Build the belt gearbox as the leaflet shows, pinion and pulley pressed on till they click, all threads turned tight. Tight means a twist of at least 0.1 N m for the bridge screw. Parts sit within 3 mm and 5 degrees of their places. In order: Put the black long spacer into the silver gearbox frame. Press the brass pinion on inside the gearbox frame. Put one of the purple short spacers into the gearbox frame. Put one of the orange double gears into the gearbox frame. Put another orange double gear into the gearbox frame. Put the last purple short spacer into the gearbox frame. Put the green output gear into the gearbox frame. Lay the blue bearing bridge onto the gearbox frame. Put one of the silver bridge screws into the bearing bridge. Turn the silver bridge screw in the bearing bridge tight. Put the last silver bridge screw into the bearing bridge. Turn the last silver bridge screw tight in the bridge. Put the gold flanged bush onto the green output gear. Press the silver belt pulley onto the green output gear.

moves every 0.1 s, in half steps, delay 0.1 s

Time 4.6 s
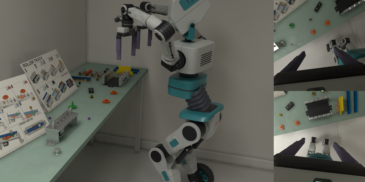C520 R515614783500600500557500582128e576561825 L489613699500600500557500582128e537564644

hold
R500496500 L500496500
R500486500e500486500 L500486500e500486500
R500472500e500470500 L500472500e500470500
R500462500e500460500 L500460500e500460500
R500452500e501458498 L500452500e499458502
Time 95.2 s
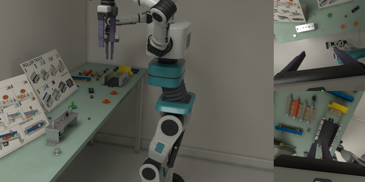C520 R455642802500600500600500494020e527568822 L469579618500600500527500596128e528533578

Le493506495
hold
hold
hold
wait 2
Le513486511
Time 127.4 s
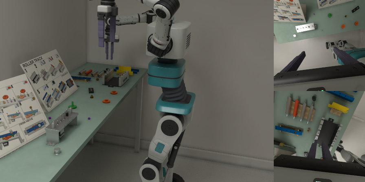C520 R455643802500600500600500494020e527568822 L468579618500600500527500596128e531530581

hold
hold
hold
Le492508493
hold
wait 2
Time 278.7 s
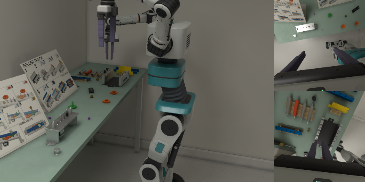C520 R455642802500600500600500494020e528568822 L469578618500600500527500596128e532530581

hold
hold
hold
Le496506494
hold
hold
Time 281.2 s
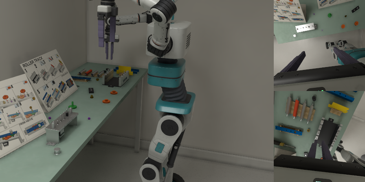C520 R455642802500600500600500494020e527568822 L469579617500600500527500596128e528533578

hold
hold
hold
Le495506496
hold
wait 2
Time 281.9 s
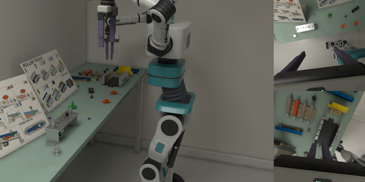C520 R455642802500600500600500494020e527568822 L468579618500600500527500596128e528534577

hold
Le514482514
Le527468525
Le523474524
hold
hold
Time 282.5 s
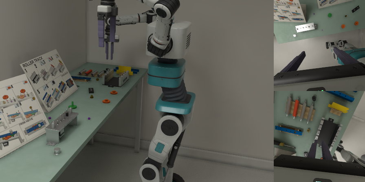C520 R455643802500600500600500494020e527568822 L469579618500600500527500596128e532530581

hold
hold
hold
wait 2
Le494508493
hold
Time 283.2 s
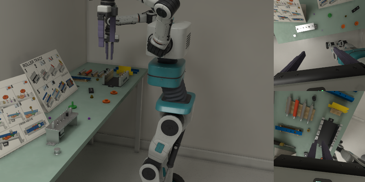C520 R455642802500600500600500494020e527568822 L469579618500600500527500596128e532529581

hold
hold
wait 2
Le494506493
hold
hold
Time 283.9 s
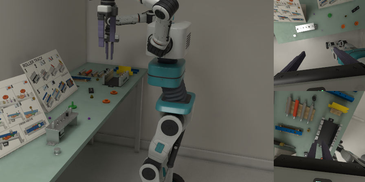C520 R455642802500600500600500494020e528568822 L469578618500600500527500596128e531531580

hold
hold
Le495506496
hold
Le494506493
hold
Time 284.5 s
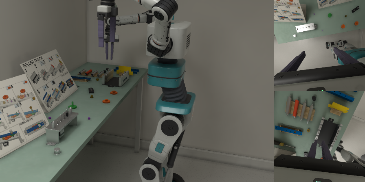C520 R455642802500600500600500494020e528568822 L468579617500600500527500596128e530532579

hold
hold
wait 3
Le493508495
hold
hold
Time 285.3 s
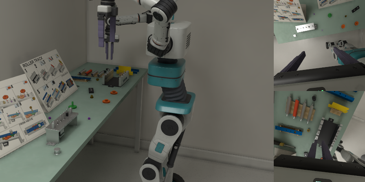C520 R455643802500600500600500494020e527568822 L469579618500600500527500596128e529533578

hold
hold
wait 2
Le493506495
hold
hold
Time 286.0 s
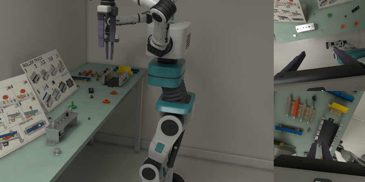C520 R455642802500600500600500494020e528568822 L469578618500600500527500596128e528534577

hold
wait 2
Le515484512
Le527470525
Le525472525
hold
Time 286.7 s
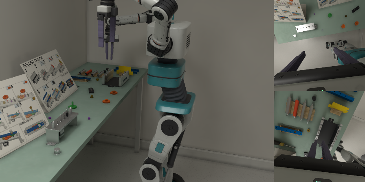C520 R455642802500600500600500494020e527568822 L469579617500600500527500596128e530531580

hold
hold
hold
hold
hold
hold
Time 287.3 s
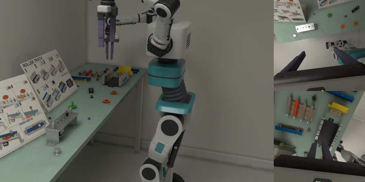C520 R455642802500600500600500494020e527568822 L469579618500600500527500596128e532529581

Le494508493
hold
hold
hold
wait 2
Le494506493
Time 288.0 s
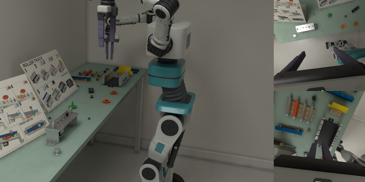C520 R455642802500600500600500494020e528568822 L469579618500600500527500596128e531530581

hold
hold
hold
hold
Le495506496
hold
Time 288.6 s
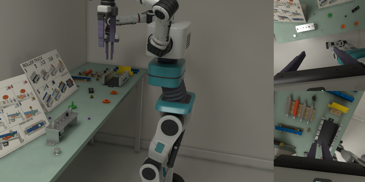C520 R455642802500600500600500494020e527568822 L469579618500600500527500596128e530531580

Le494508493
hold
hold
hold
hold
Le495506496
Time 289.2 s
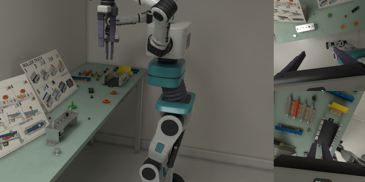C520 R455642802500600500600500494020e528568822 L468579618500600500527500596128e529533579

hold
hold
hold
hold
hold
Le493506495
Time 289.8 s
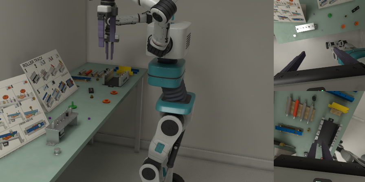C520 R455642802500600500600500494020e528568822 L469579618500600500527500596128e529533578

hold
hold
hold
hold
Le505494504
Le518480515
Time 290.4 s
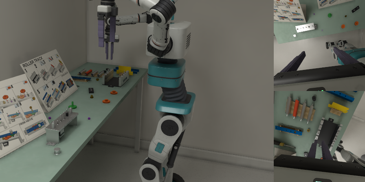C520 R455642802500600500600500494020e528568822 L468579618500600500527500596128e528534577

Le525470525
Le520478521
hold
hold
hold
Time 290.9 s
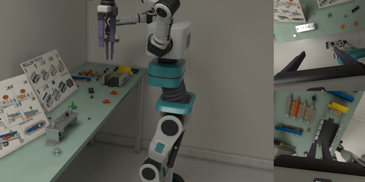C520 R455643802500600500600500494020e528568822 L469579618500600500527500596128e532529582

hold
hold
Le492508493
hold
hold
hold
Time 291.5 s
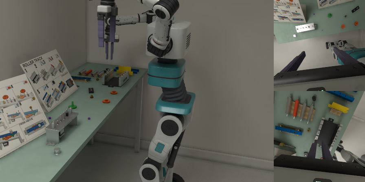C520 R455642802500600500600500494020e528568822 L468579618500600500527500596128e531530580

hold
hold
Le494506493
hold
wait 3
Le493506495
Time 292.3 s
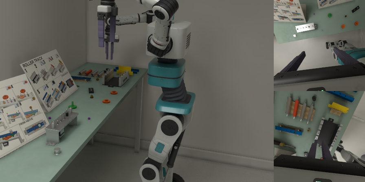C520 R455642802500600500600500494020e527568822 L469579618500600500527500596128e530531580

hold
hold
hold
hold
Le493508495
hold
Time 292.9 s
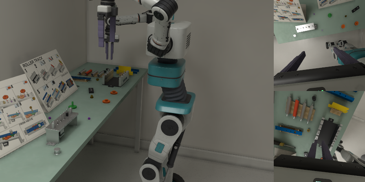C520 R455642802500600500600500494020e527568822 L468579618500600500527500596128e530532579

hold
hold
hold
Le494506493
hold
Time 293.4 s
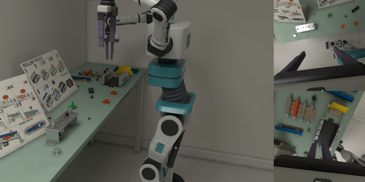C520 R455642802500600500600500494020e528568822 L469578618500600500527500596128e529533578

hold
hold
hold
hold
Le508490507
Le520476521
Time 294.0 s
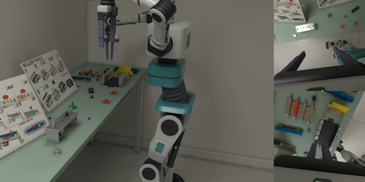C520 R455642802500600500600500494020e527568822 L468579618500600500527500596128e528534577

Le525474525
hold
hold
hold
hold
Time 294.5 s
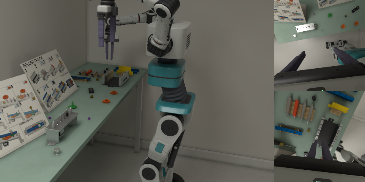C520 R455642802500600500600500494020e528568822 L468579617500600500527500596128e532530581

hold
Le494506493
hold
hold
hold
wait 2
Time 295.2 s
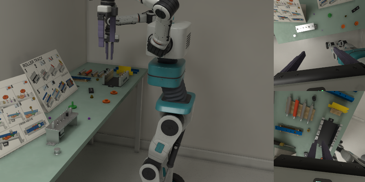C520 R455642802500600500600500494020e527568822 L469579618500600500527500596128e531530580

Le494508493
hold
hold
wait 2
Le495504496
hold
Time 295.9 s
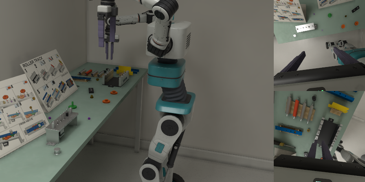C520 R455642802500600500600500494020e528568822 L469579618500600500527500596128e530531580

hold
Le495506496
hold
hold
hold
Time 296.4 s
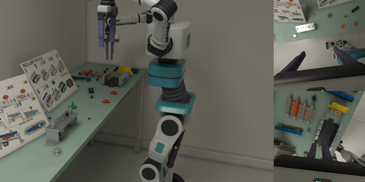C520 R455643802500600500600500494020e528568822 L468579618500600500527500596128e529533578

hold
hold
Le493506495
hold
hold
hold
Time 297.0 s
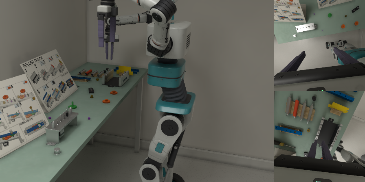C520 R455642802500600500600500494020e528568822 L469579618500600500527500596128e528534578

hold
Le495506496
hold
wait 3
Le516482515
Le527468525
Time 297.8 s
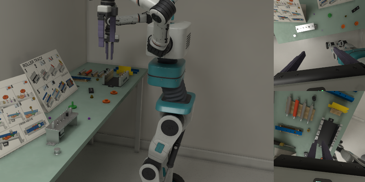C520 R455642802500600500600500494020e528568822 L468579618500600500527500596128e528534577

Le524474522
hold
hold
hold
hold
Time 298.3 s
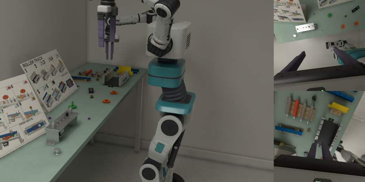C520 R455642802500600500600500494020e528568822 L468579617500600500527500596128e532529581

hold
Le494508493
hold
hold
hold
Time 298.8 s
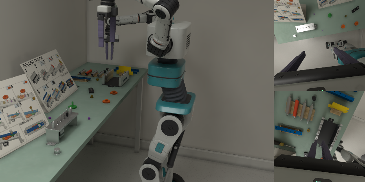C520 R455642802500600500600500494020e528568822 L468579618500600500527500596128e531530581

hold
hold
Le492508493
hold
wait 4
Le492508493
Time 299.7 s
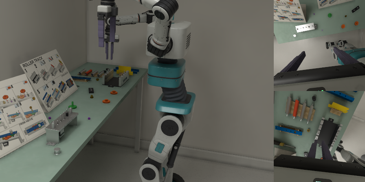C520 R455642802500600500600500494020e528568822 L469579618500600500527500596128e530531580

hold
hold
hold
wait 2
Le494508493
hold
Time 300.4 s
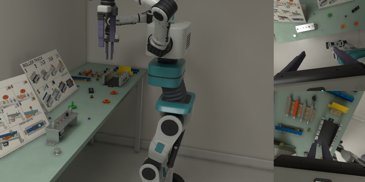C520 R455642802500600500600500494020e527568822 L468579618500600500527500596128e529532579

hold
hold
hold
hold
Le493506495
hold
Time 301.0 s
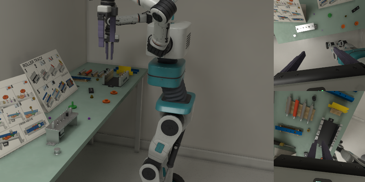C520 R455642802500600500600500494020e527568822 L469579618500600500527500596128e528533578

hold
hold
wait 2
Le514484514
Le527470525
Le523472524
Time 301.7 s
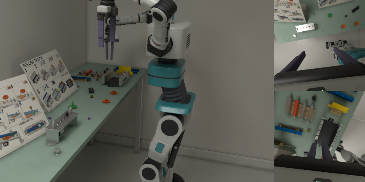C520 R455643802500600500600500494020e527568822 L468579617500600500527500596128e529533578

hold
hold
hold
hold
Le496506494
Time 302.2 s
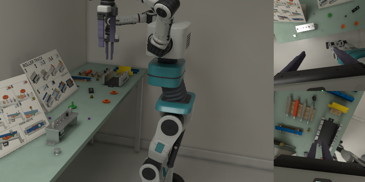C520 R455642802500600500600500494020e527568822 L468579617500600500527500596128e532529581

hold
hold
hold
Le494508493
hold
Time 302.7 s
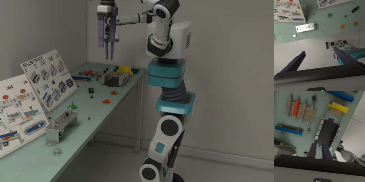C520 R455642802500600500600500494020e527568822 L469579618500600500527500596128e531530581

hold
hold
hold
Le494506493
hold
Le493508495
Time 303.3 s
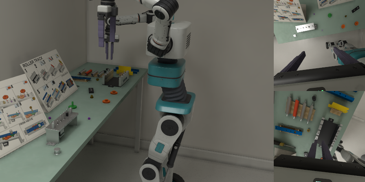C520 R455642802500600500600500494020e527568822 L469578618500600500527500596128e530532579

hold
hold
hold
hold
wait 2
Le494506493
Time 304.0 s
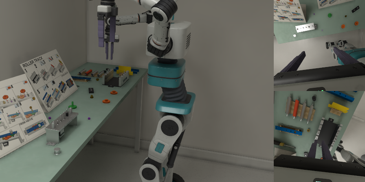C520 R455642802500600500600500494020e528568822 L468579618500600500527500596128e529533579

hold
hold
hold
hold
hold
Le495506496
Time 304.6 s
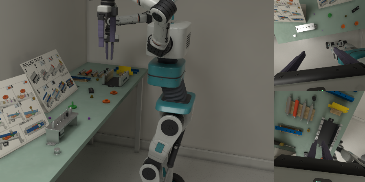C520 R455642802500600500600500494020e527568822 L469579618500600500527500596128e528533578

hold
hold
hold
hold
Le513486511
Le525472525
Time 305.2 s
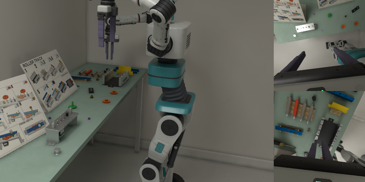C520 R455642802500600500600500494020e527568822 L468579618500600500527500596128e528534577

Le525472525
hold
hold
hold
hold
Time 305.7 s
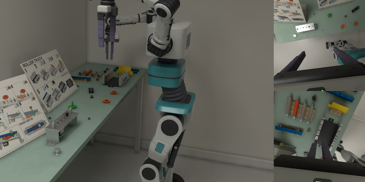C520 R455642802500600500600500494020e528568822 L468579617500600500527500596128e532529581

hold
hold
hold
Le494508493
hold
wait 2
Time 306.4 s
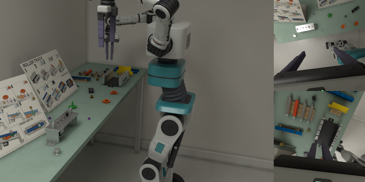C520 R455642802500600500600500494020e528568822 L468579618500600500527500596128e531530581

hold
hold
Le494506493
hold
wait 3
Le495506496
